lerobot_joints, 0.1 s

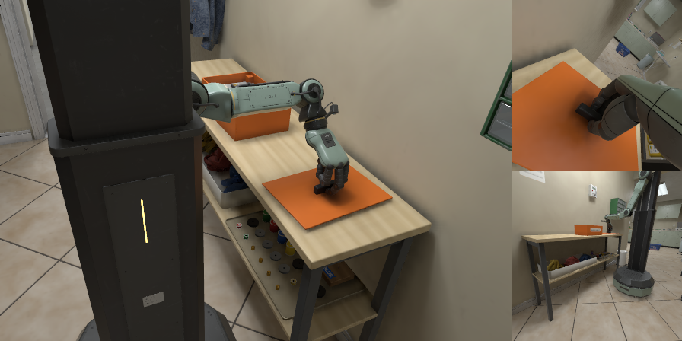R joints 92 17 73 -37 -86 83, -62 -529 830, 0 0 -100, -100 -9 0, 18, tips 20 37 148, 31 74 150, 8 74 150, -13 48 80. Torso joints 755. Base. Camera -793 79 1471, 74 -38 -55, -42 -91 6
{"j1.pos": 92.5, "j2.pos": 17.4, "j3.pos": 73.4, "j4.pos": -36.8, "j5.pos": -86.1, "j6.pos": 83.4, "grip.pos": 15, "thumb_x.pos": 19.5, "thumb_y.pos": 37.4, "thumb_z.pos": 148.4, "index_x.pos": 30.7, "index_y.pos": 73.9, "index_z.pos": 150.0, "middle_x.pos": 8.3, "middle_y.pos": 74.4, "middle_z.pos": 149.8, "ring_x.pos": -13.3, "ring_y.pos": 48.2, "ring_z.pos": 79.9, "t1.pos": 754.7, "forward.pos": 0.0, "left.pos": 0.0, "turn_left.pos": 0.0}

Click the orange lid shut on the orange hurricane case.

{"j1.pos": 92.5, "j2.pos": 17.4, "j3.pos": 73.4, "j4.pos": -36.8, "j5.pos": -86.1, "j6.pos": 83.4, "grip.pos": 10, "thumb_x.pos": 19.5, "thumb_y.pos": 40.4, "thumb_z.pos": 148.4, "index_x.pos": 30.7, "index_y.pos": 68.9, "index_z.pos": 150.0, "middle_x.pos": 8.3, "middle_y.pos": 69.4, "middle_z.pos": 149.8, "ring_x.pos": -13.3, "ring_y.pos": 48.2, "ring_z.pos": 80.3, "t1.pos": 754.7, "forward.pos": 0.0, "left.pos": 0.0, "turn_left.pos": 0.0}
